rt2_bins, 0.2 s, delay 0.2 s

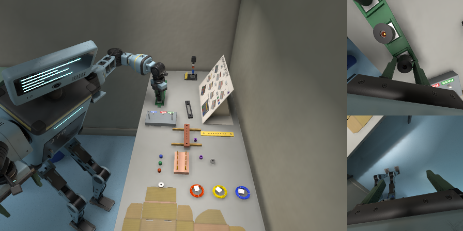R 341 -364 277, 0 0 -100, 0 -100 0, 110. L 300 592 50, 0 0 -100, 95 -32 0, 44. Base. Camera 968 -504 983, -35 68 -65, 89 45 0

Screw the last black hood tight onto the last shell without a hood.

0 128 128 128 128 128 128 0 128 128 128 128 128 192 153 128 128 128
